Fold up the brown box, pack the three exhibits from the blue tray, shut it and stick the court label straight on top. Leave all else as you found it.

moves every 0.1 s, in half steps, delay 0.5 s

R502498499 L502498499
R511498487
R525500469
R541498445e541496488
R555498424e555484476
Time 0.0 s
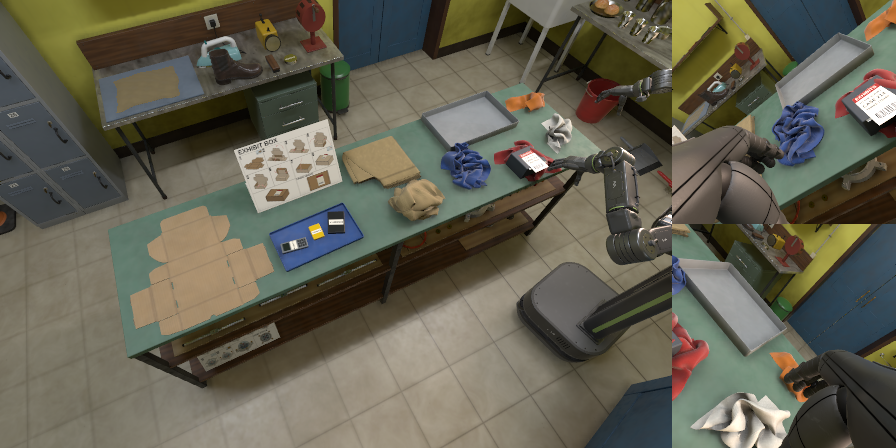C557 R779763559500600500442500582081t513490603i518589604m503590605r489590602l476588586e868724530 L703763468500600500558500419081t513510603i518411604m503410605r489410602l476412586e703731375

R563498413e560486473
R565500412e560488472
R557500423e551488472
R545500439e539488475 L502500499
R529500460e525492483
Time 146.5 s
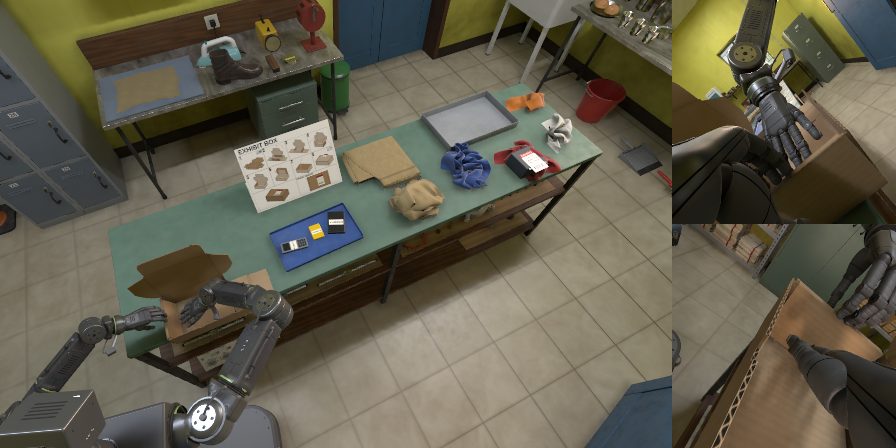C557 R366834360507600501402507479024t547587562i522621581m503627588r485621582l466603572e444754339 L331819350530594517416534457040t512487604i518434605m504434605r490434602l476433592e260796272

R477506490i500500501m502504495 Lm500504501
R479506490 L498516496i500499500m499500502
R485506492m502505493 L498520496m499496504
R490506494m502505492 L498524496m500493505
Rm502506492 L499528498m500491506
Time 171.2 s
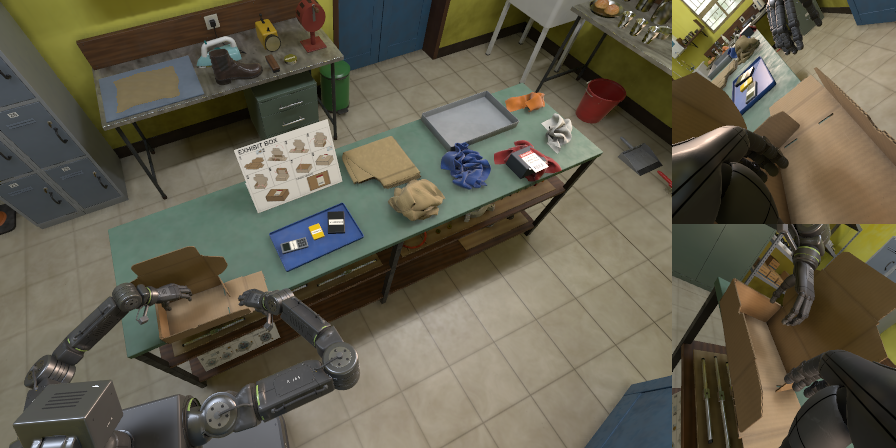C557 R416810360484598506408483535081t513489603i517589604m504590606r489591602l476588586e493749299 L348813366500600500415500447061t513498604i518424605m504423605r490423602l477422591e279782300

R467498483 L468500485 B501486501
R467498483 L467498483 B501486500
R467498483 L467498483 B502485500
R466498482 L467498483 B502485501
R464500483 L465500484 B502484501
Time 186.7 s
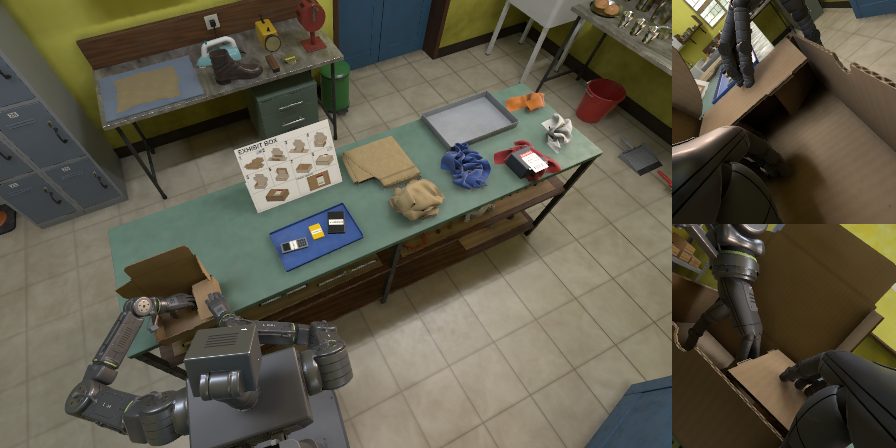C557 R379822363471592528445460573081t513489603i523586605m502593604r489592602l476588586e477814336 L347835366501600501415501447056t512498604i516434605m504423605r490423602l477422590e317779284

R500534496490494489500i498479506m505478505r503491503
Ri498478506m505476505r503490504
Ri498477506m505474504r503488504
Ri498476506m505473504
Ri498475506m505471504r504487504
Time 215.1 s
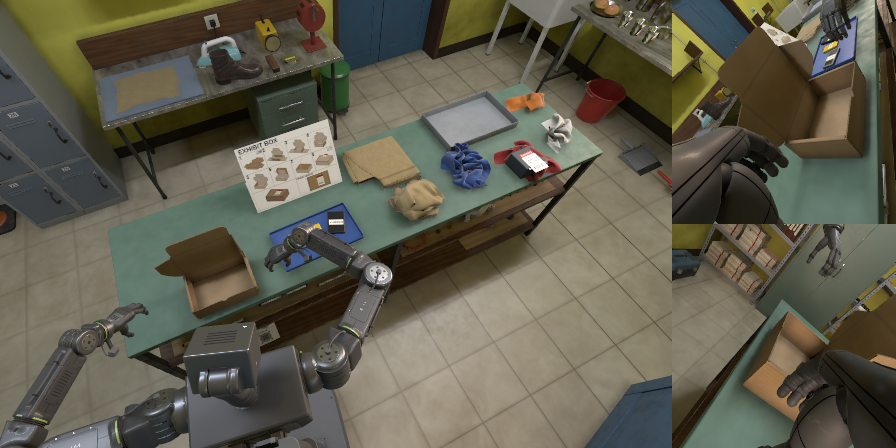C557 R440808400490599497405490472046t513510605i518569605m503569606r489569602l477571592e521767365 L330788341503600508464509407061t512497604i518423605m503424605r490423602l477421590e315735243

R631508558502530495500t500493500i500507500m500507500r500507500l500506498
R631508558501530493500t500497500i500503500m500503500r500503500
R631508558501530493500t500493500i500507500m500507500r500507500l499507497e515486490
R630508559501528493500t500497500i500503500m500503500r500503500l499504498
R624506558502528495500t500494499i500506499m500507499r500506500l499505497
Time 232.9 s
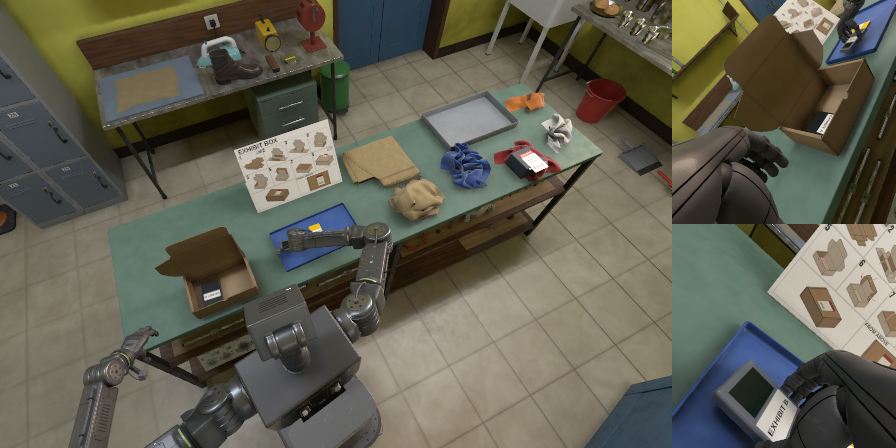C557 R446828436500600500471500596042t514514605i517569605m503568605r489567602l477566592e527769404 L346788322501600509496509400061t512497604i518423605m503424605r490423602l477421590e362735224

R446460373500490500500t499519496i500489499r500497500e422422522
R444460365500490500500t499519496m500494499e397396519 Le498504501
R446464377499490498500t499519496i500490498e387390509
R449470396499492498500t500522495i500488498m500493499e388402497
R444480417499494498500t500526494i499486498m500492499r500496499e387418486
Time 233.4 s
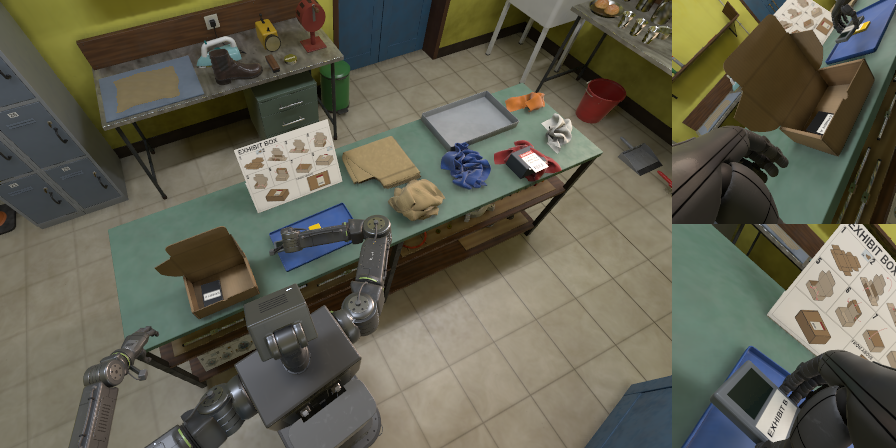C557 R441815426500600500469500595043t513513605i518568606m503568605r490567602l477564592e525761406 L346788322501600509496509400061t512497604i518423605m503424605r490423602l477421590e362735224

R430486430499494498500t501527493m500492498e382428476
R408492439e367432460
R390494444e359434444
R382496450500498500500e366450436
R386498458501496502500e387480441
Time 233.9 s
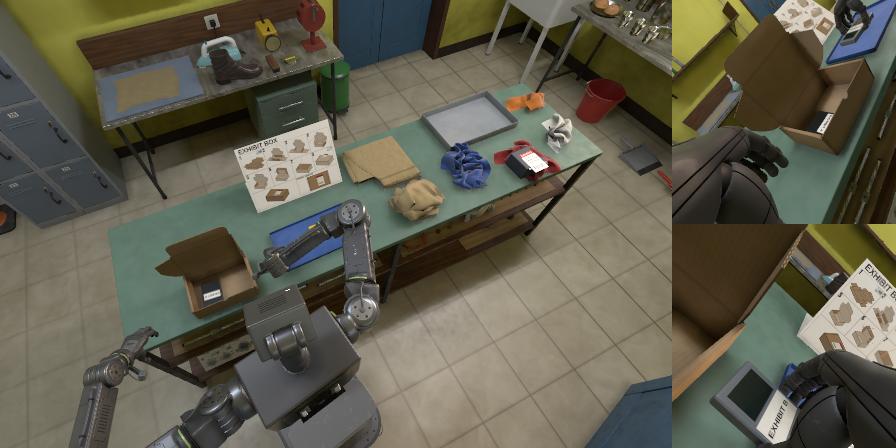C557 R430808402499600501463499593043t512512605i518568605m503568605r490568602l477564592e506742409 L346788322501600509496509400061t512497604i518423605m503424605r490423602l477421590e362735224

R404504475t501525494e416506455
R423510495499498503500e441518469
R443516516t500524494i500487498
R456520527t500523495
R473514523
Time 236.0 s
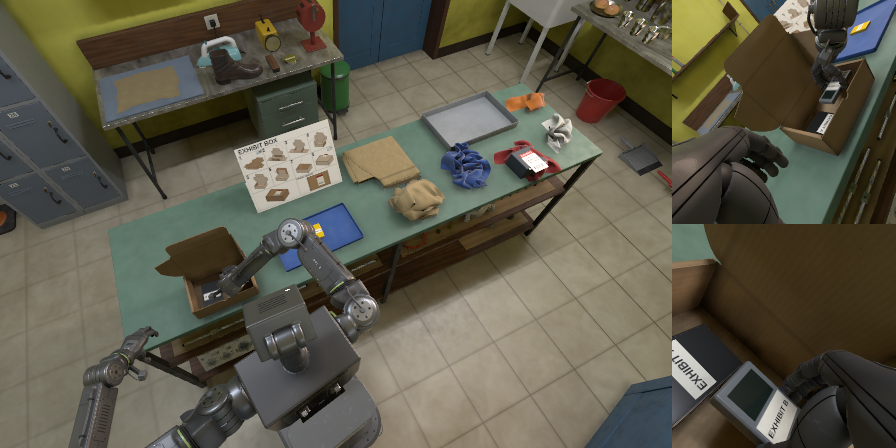C557 R391824391500600500459500591043t512513605i518568605m504568605r489567602l477564592e461741394 L346788322501600509496509400061t512497604i518423605m503424605r490423602l477421590e362735224

R502500499t500499500i500502500m500502500r500502500l500502500
Rt500499500i500502500m500503500r500503500l500503500
Rt500498500i500503500m500503500r500503500l500504500
Rt500492500i500506500m500506500r500506500l500509500
Rt500494500i500503500m500503500r500504500l500508499
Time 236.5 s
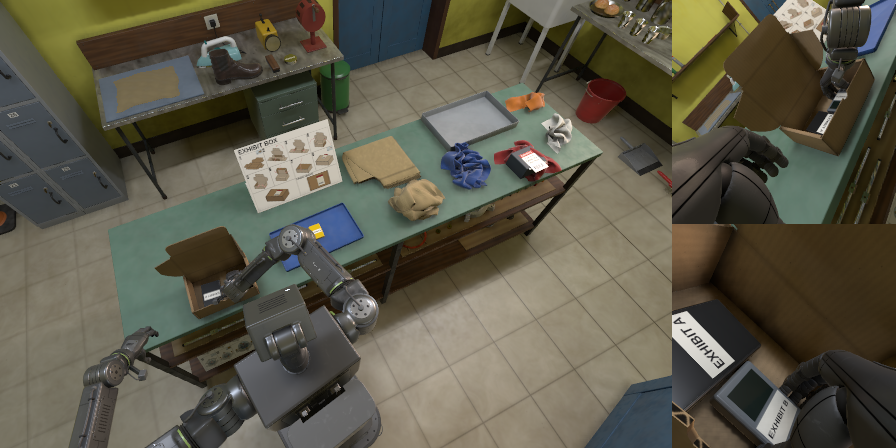C557 R391834390500600500459500591044t512511604i518568605m503568605r489568602l477564592e461750394 L346788322501600509496509400061t512497604i518423605m503424605r490423602l477421590e363735224

Rt500496500
Rl500501500
R502482499t500501500
R503452501t500501500l499503499
R504426500
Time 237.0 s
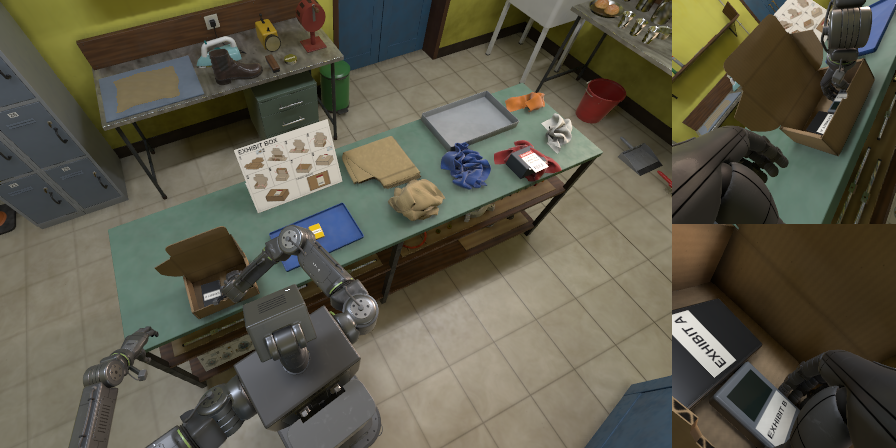C557 R391834390500600500459500591050t513509605i518572606m503572605r489571602l477568592e461750394 L346788322501600509496509400061t512497604i518423605m503424605r490423602l477421590e362735224

R505412497e516442510
R509410495e512440505
R514414493
R528426488
R545442486e531452511
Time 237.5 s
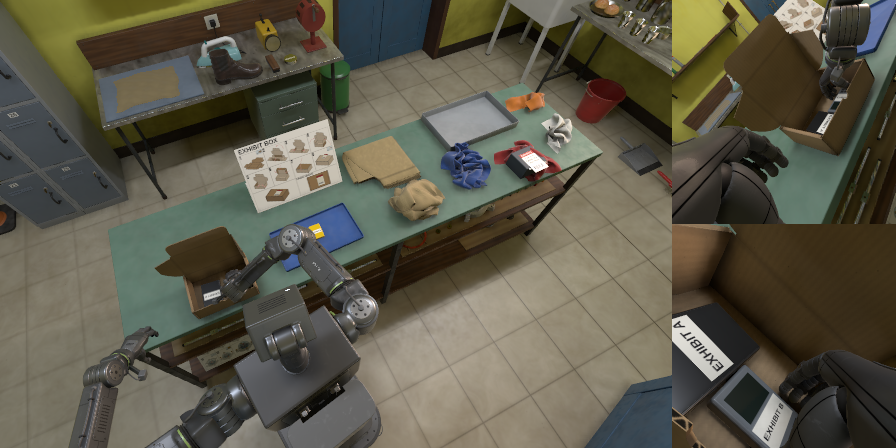C557 R391831390500600500459500591057t512504605i518574606m503574605r489574602l477575592e461748394 L346788322501600509496509400061t512497604i518423605m503424605r490423602l477421590e362735224

R564458485e533440508
R586472492e548442514
R606482504e559440514
R622492523499502498500e578444521
R628498540r500501500e594458526
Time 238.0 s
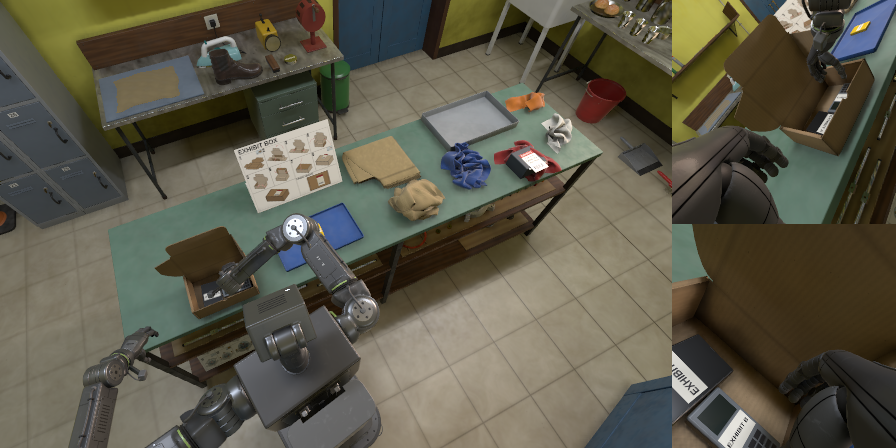C557 R393813389500600500459500591057t512504605i518574606m503574605r489574602l477576591e465736396 L346788322501600509496509400061t512497604i518423605m503424605r490423602l477421590e362735224

R628502551499504498500e608474530
R619506565t500498500i500502500m500502500r500502500l500502499e616490528
R608508579e627512529
R601508596t500496500i500504500m500504500r500504500l500503499e652542529
R602510614l500501500e674574523
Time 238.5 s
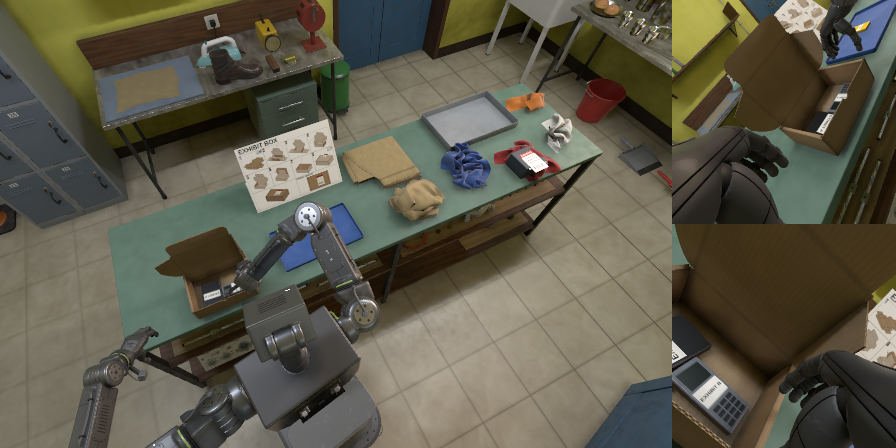C557 R410807389499600501459499591057t512504605i518574606m503574605r489574602l477576591e477724399 L346788322501600509496509400061t512497604i518423605m503424605r490423602l477421590e362735224

R604512628t500495500i500505500m500505500r500505500l500503499e679594507
R611514636l500503499e669592487
R614514639502502499500t500495500i500505500m500505500r500505500l500505498e643568471
R613512640e617552465
R607510634t500496500i500504500m500504500r500504500l500504498e588538466
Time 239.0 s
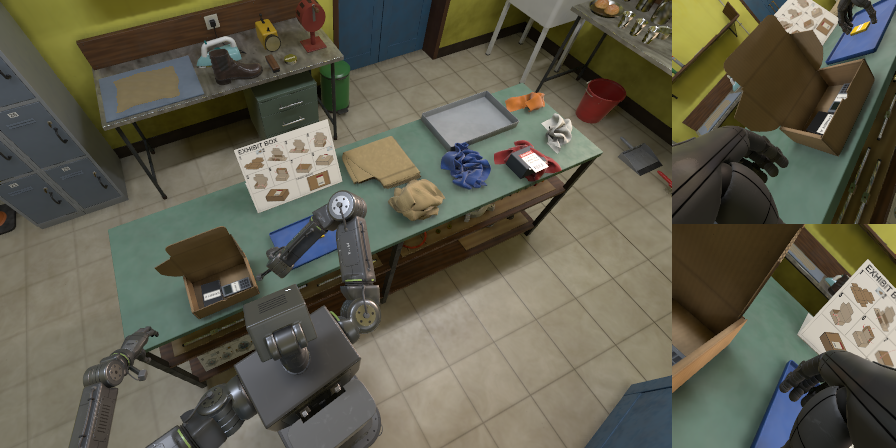C557 R433808401500600500460500592060t512503605i518576606m503576605r489576602l477578590e504723406 L346788322501600509496509400061t512497604i518423605m503424605r490423602l477421590e362735224

R602510628m500503500
R588508610503502501500t500497500m500503500r500503500
R569506586i500501500
R545502558
hold
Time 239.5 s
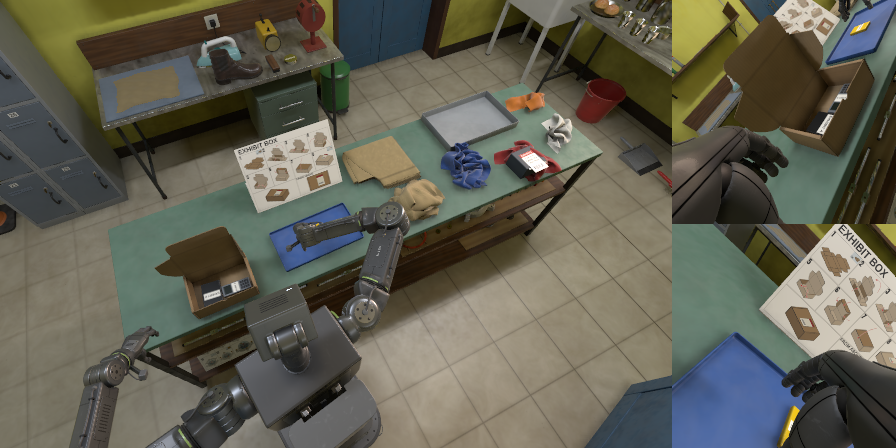C557 R457811432500600499461501592075t512496605i518584606m503583605r489584602l477583588e538739403 L346788322501600509496509400061t512497604i518423605m503424605r490423602l477421590e362735224

hold
hold
hold
R487524493
R476550488
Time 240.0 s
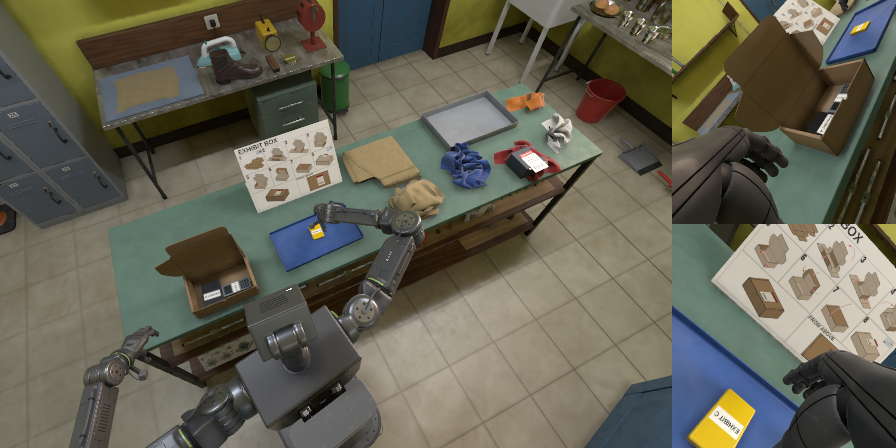C557 R475813454500600500461500592081t512492604i518587605m503586605r489587602l477586587e547743399 L346787322500600509496509400061t512497604i518423605m503424605r490423602l477421590e362735224

R464570483500502500500
R463574481
R472568485e456522520
R486558489e469518514
R495548496
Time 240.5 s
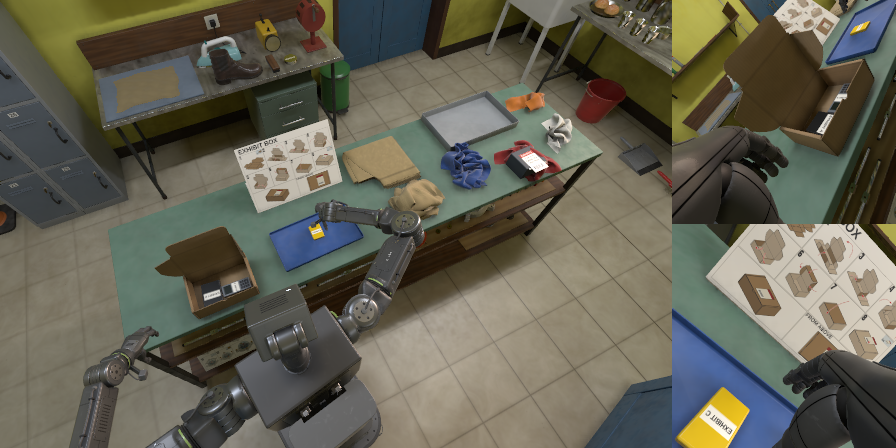C557 R475815455500600500462500592081t512492604i518587605m503587605r489587602l477586587e547744399 L346787322500600509496509400061t512497604i518423605m503424605r490423602l477421590e362735224

R501542497t500502501i500498500m500498500r500497500l500498501
R502530499t500508501i500492500m500492500r500491500l500494503
Rt500511501i500490500m500489500r500488500l500491504
R501504497t500509500i500492499m500494500r500495500
Rt500497500i500504500m500495500l500497501
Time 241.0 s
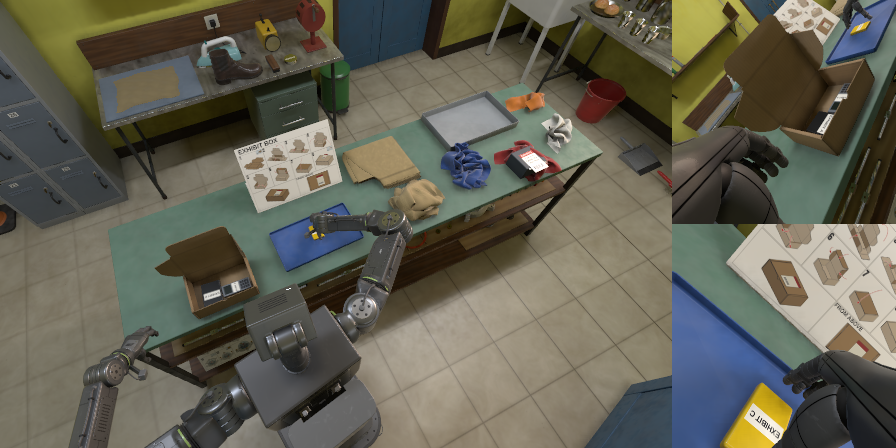C557 R469829452500600500462500593081t512492604i518587605m503587605r489587602l477586587e539748403 L346788322501600509496509400061t512497604i518423605m503424605r490423602l477421590e362735224

Rt500506501i500499501m500499500r500499500l500498501
Rt501520501i500490501m500496500r500497500
Rt502535498i499482500m500493500r500495500
R502494499t501534496i499483499m500490499r501494500
R502470499t500533497
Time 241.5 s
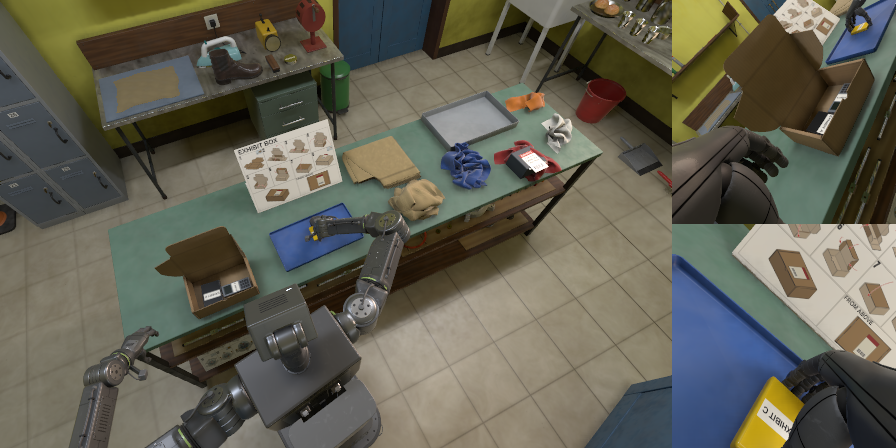C557 R469834452500600500462500593067t513498605i518578605m503579605r489579602l477577591e537751404 L346788322501600509496509400061t512497604i518423605m503424605r490423602l477421590e362735224

R501442497i500482500
R498424492
R494422488500498500500
R484434474e509472495
R475448461498496501500
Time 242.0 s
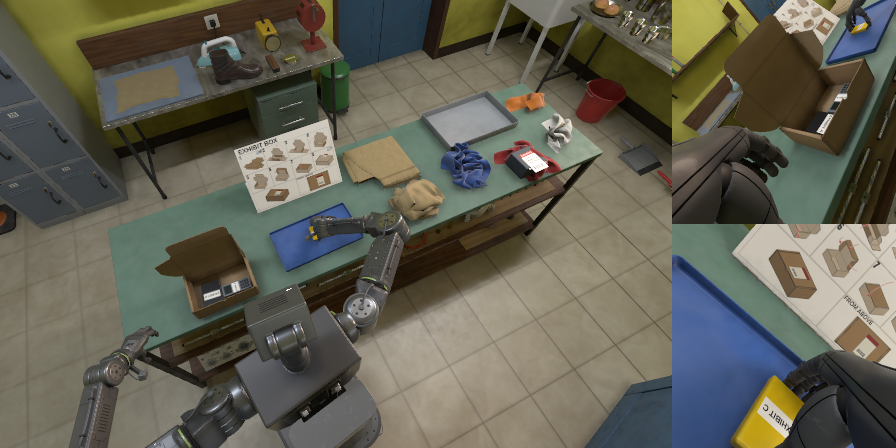C557 R469834452500600500462500593064t514502605i517578606m503579605r489578602l477576592e537751404 L346788322501600509496509400061t512497604i518423605m503424605r490423602l477421590e362735224

R459462438498494501500t498532496m501490499
R446472417499492498500
R433474395500492500500e464490514
R422474378500490500500e449488519
R413474367500490500500e431488524
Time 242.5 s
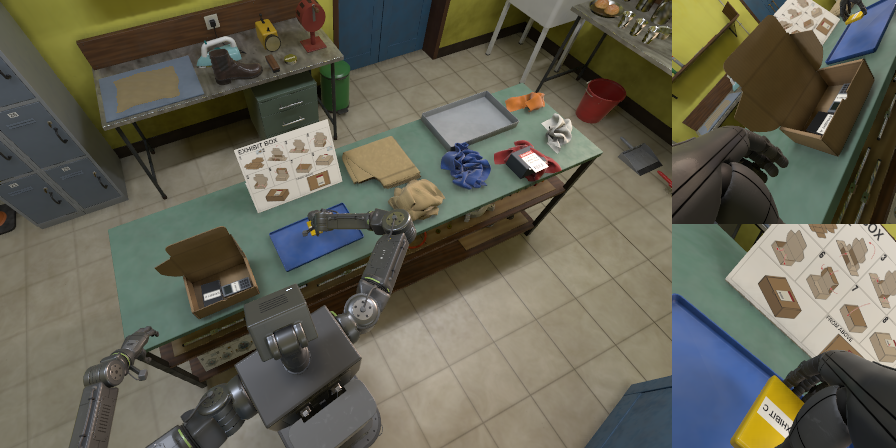C557 R467820449500600501462499592064t514502605i517578606m503578605r489578602l477576592e541746402 L346787322501600509496509400061t512497604i518423605m503424605r490423602l477421590e362735224

R412474363500488500500e419486526
R411474362498488501500e400486524
R412474363498488501500e387482520
R414476373497488499500e371464512
R417480387497490499500e360442498
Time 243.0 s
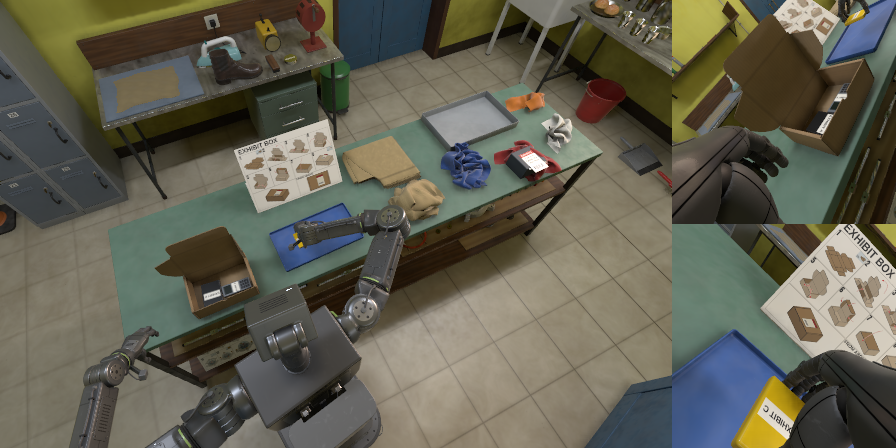C557 R453813430500600501456499590064t512501605i518578606m503578605r490578602l477576592e537743404 L346788322500600509496509400061t512497604i518423605m503424605r490423602l477421590e362735224

R415484409500492500500e358430486
R409490428500494500500e365454478
R392494439500494500500e369488473
R376496442e371510468
R365498444498496501500e371522459
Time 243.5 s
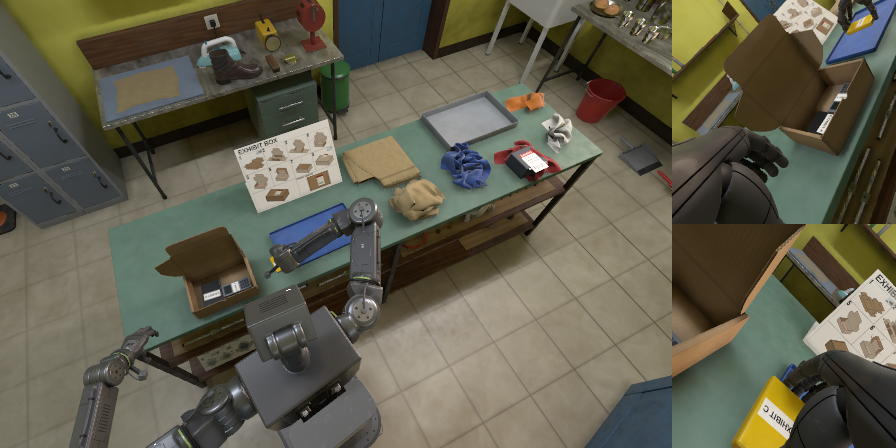C557 R434808402500600500449500586064t512501605i518578606m503578605r490578602l477576592e515739409 L346787322500600509496509400061t512497604i518423605m503424605r490423602l477421590e362736224

R364500446499496503500t501532497r500494501e378522451
R369504460499496503500e392524448
R377508476e408528448
R377512493e413542446
R377514505e426562448
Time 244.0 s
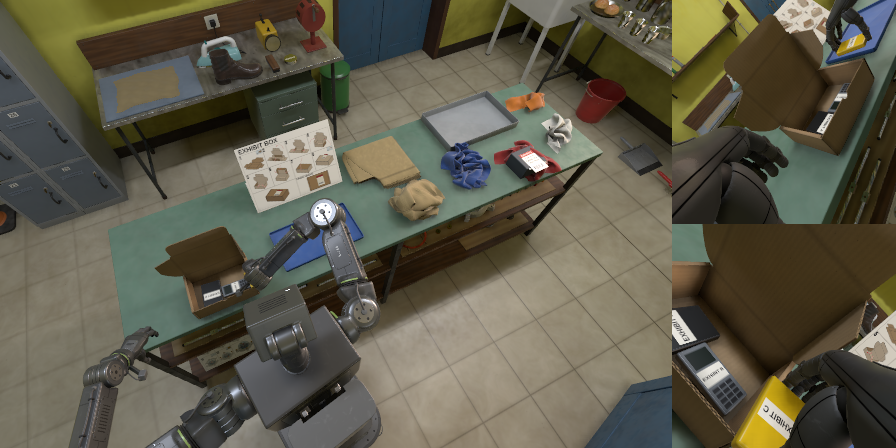C557 R411807387501600500446500584064t512501605i518578606m503578605r490578602l477576592e485731405 L346788322500600509496509400061t512497604i518423605m503424605r490423602l477421590e362735224

R392514508e437572452
R420512510e455566460 Le498506501
R454508508e474544475
Le499494503
hold
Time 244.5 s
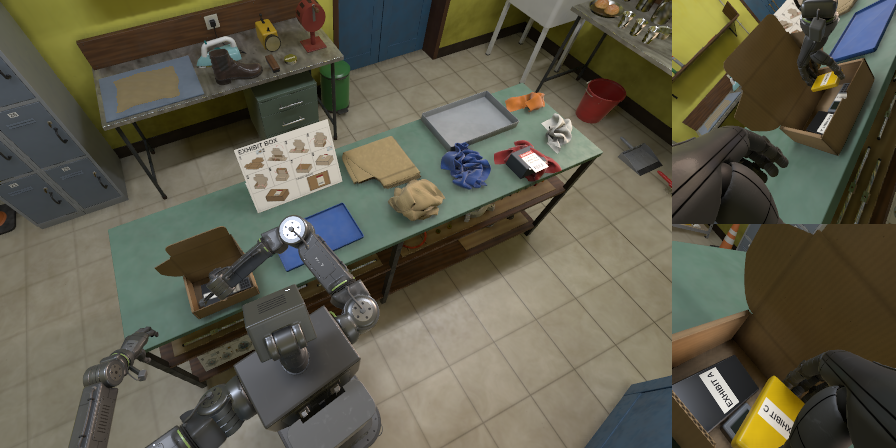C557 R382808381501600500444501583064t513501605i518578606m503578605r489578602l477576592e462737394 L346788322500600509496509400061t512497604i518423605m503424605r490423602l477421590e362735224

R502498504
hold
hold
R503524501e502536499
R503550501e499564494
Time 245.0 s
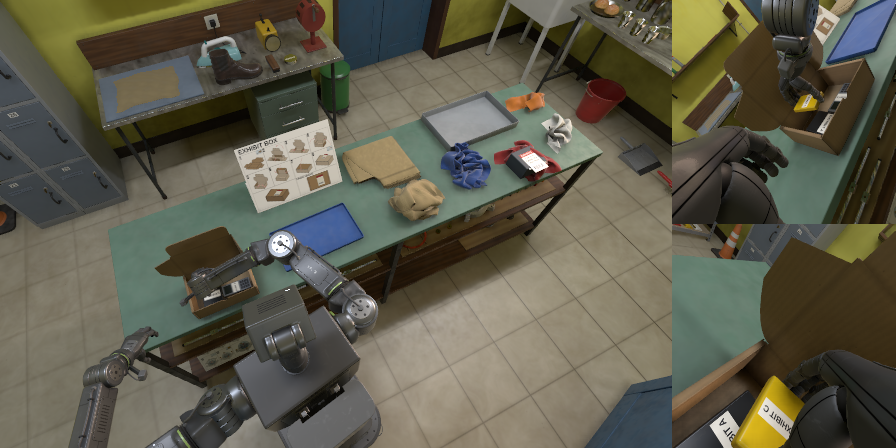C557 R368810382501600500444501583064t513501605i518578606m503578605r489578602l477576592e452748386 L346788322500600509496509400061t512497604i518423605m503424605r490423602l477421590e363735224

R503572501e504586491
R503576501e503590485
R504568498e504584482
R504554498e505564484
R504540498e502542486
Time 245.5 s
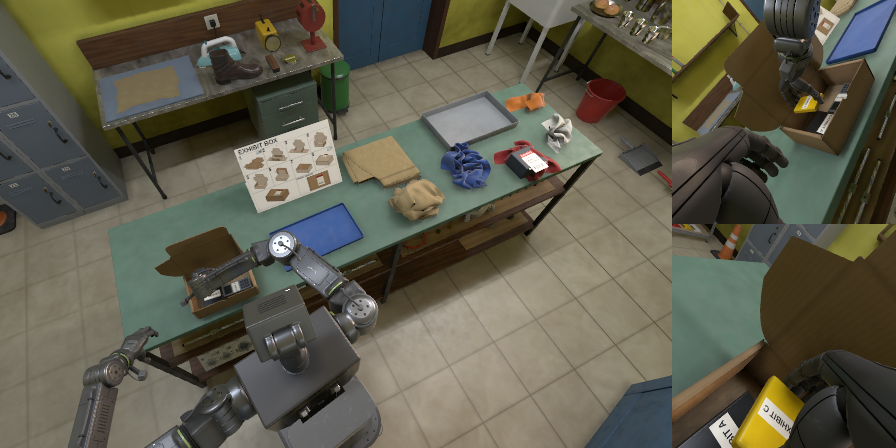C557 R368812382500600500444500583064t513501605i518578606m503578605r489578602l477576592e452749386 L346788322501600509496509400061t512497604i518423605m503424605r490423602l477421590e363734224

R504532500t500524499i500487501m500493500r500496500e501528488
R503520501t500508500i500496500m500498500r500499500
Rt500499500i500501500m500501500r500501500
Rt500499500i500501500m500501500r500501500l500501499
R504498498t500499500i500502500m500502500r500502500l500502499
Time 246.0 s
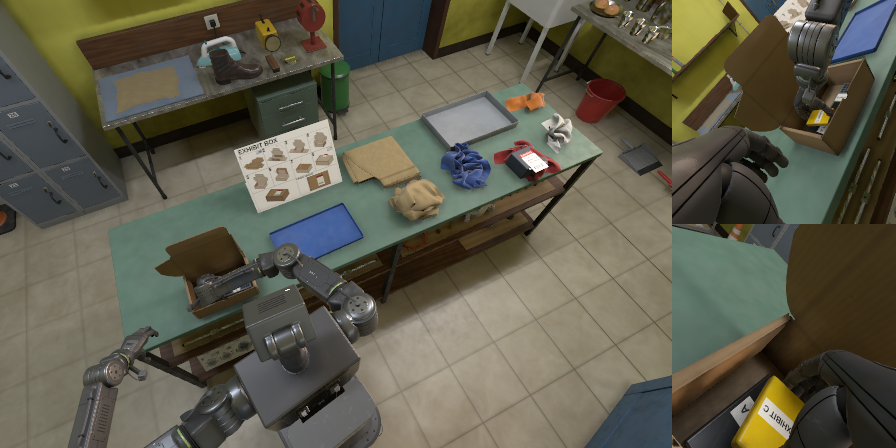C557 R368827382500600500444501583064t513501605i518578606m503578605r489578602l477576592e454766384 L346788322501600509496509400061t512497604i518423605m503424605r490423602l477421590e363734224

Rt500499500i500502500m500502500r500503500l500503499
Rt500497500i500503500m500503500r500504500l499505498
Ri500503500m500503500l499506498
Rm500503500r500503500l500506497
Rt500499500i500501500l500506497
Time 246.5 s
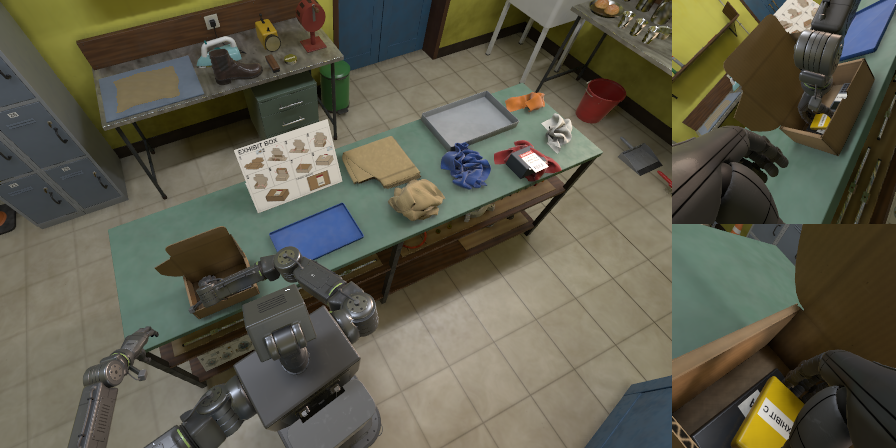C557 R368830383500600500444500583069t513498605i518580606m503580605r489580602l477575592e454770383 L346788322501600509496509400061t512497604i518423605m503424605r490423602l477421590e363734224

R502494499t500499500i500501500l500505498
R502470499t500499500m500501500
R502442499t500499500
R503424501
R506418499
